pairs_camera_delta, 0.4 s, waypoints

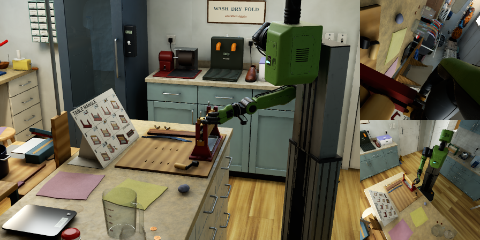R 113 0 2018, -94 10 33, -29 33 -90, 12, tips 14 29 124, 15 68 126, 7 45 63, -10 43 55. Base. Camera 889, -1 -94 -34

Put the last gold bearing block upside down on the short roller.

position x=+0 y=+17 z=+6 rotation rx=-1.8 ry=+1.4 rz=+0.5 grip=-12 thumb thumb_x=+4 thumb_y=+26 thumb_z=-10 index index_x=+5 index_y=-27 index_z=-10 middle middle_x=+0 middle_y=+0 middle_z=+0 ring ring_x=+0 ring_y=+0 ring_z=+0
